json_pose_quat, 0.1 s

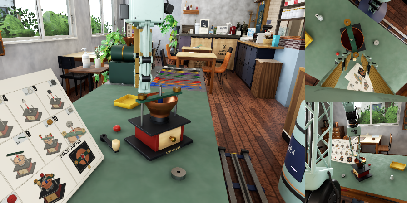R 640 95 228, 0 0 -100, -44 90 0, 45. Camera 503 674 380, 17 -93 -34, -98 -19 2
{"arm": {"position": [0.640, 0.095, 0.228], "rotation": [0.001, -0.225, 0.974, -0.001], "gripper": 0.045}}

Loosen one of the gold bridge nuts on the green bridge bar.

{"arm": {"position": [0.640, 0.095, 0.218]}}
